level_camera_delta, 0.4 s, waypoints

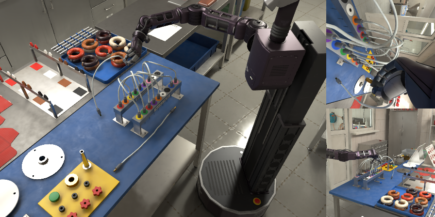R -171 822 1075, -75 58 -33, 40 0 -92, 11, tips 12 26 105, 20 48 105, 5 50 104, -8 36 47, -18 35 42. Base. Camera 1077, 0 73 68, 100 0 0

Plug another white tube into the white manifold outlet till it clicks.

R539547562488476521489t503524490i497487494m500490495r500500500l501499501 B500500500
